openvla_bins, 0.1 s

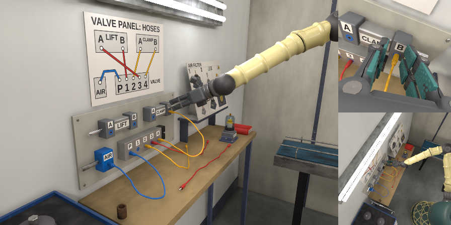R 34 -40 1066, -81 31 50, 45 -21 87, 32. Camera 485, 0 -97 -24

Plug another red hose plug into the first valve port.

132 129 116 125 120 117 72
